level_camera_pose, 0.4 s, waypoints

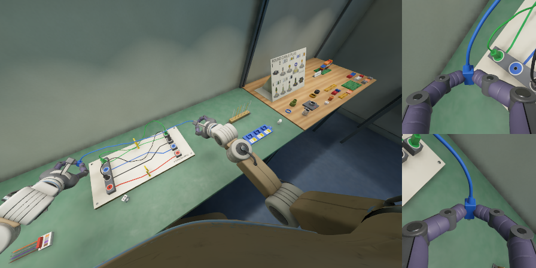R -13 498 464, -43 53 73, 41 -61 68, 6, tips 0 -11 145, 0 12 146. L -493 498 241, -33 59 74, 79 60 -12, 6, tips 0 11 146, 0 -12 146. Base. Camera 1441, 0 78 63, 100 0 0
R497624366457553573541439568006t500500500i500500500 L377624310467559574579560488006t500500500i500500500 B500500500

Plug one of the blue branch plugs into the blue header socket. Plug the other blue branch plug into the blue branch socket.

R497624366457553573541439568000t500522488i500466479 L377624310467559574579560488000t500477487i500536477 B496551489
